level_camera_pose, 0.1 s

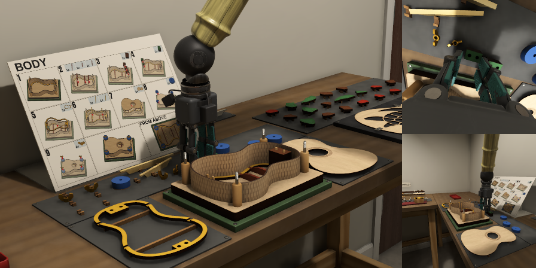R -25 516 1322, 0 100 0, 74 0 67, 38. Base. Camera 1437, -1 33 94, 100 4 0
R494629580500600500574500567038 B500500500

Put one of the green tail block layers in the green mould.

R494629580500600500575500566000
